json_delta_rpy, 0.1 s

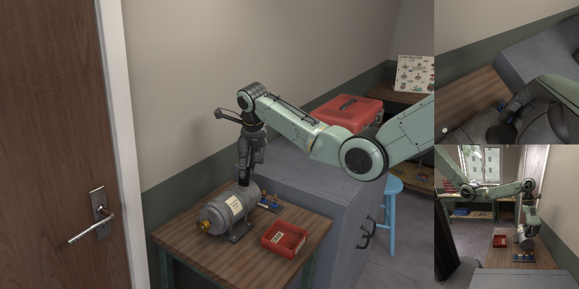R 713 85 157, -21 27 -94, 58 -73 -34, 42, tips 19 25 148, 30 86 150, 8 86 150, -14 48 80. Camera -17 660 673, 77 -49 -41, -54 -84 1

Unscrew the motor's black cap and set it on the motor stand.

{"arm": {"position": {"x": 0.5, "y": 0.5, "z": -0.1}, "rotation": {"roll": 0.0, "pitch": -0.1, "yaw": -8.8}}}
